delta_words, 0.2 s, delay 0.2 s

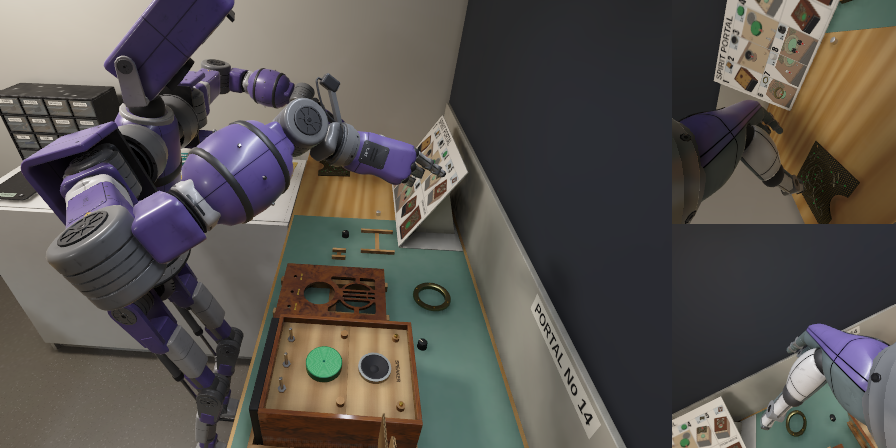R 133 309 614, 47 55 70, 83 0 -56, 72, tips 15 -12 123, 15 106 124, 6 44 74, -10 40 66. L 7 589 1322, 6 86 51, -97 -8 24, 55, tips 15 1 124, 15 -94 125, 6 -44 74, -10 -40 66. Base. Camera 1641, 1 58 81, 100 -2 0

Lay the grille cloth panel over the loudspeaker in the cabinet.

R right 0t500500500i500500500m500500500r500500500 L right 3 down 22 away 103 tipaway 6 ccw 5 tipright 3 close 1t500500500i500500500m500500500r500500500 B500500500
